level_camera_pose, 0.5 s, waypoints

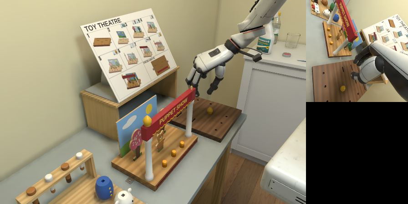R 198 463 877, -9 98 16, -98 -7 -16, 36, tips 21 38 177, 34 95 178, 9 95 178, -14 57 94, -30 55 84. Base. Camera 610, -1 50 86, 100 2 0
R549616469491598516402493484036t500500500i500500500m500500500r500500500l500500500 B500500500

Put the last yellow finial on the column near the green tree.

R562637482492598517401494491036
